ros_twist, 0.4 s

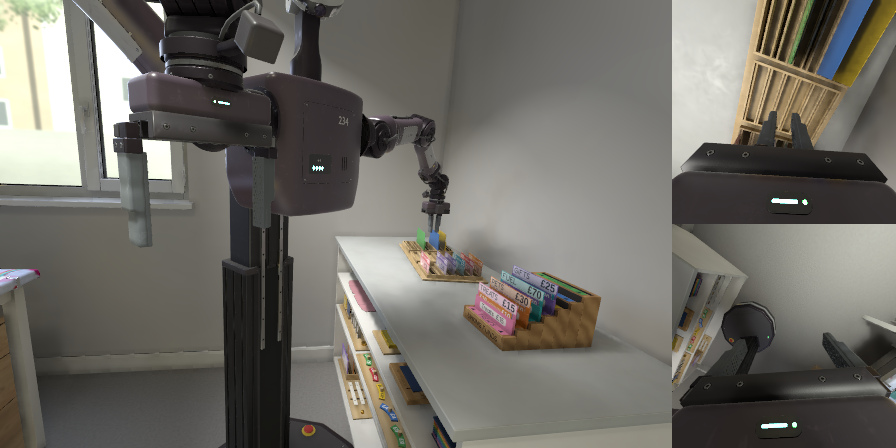R 318 -382 1135, 0 0 -100, 0 -100 0, 110. L 36 822 918, 0 0 -100, 60 80 0, 20. Base. Camera 605 -542 1198, -62 76 -19, 77 64 4

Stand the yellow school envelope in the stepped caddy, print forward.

right_twist: {linear: {x: 0.000, y: 0.000, z: 0.000}, angular: {x: 0.00, y: 0.00, z: 0.00}}
right_gripper: {position: 0.110}
left_twist: {linear: {x: -0.007, y: 0.008, z: -0.017}, angular: {x: -0.01, y: 0.00, z: 0.00}}
left_gripper: {position: 0.020}
cmd_vel: {linear: {x: 0.000, y: 0.000}, angular: {z: 0.000}}
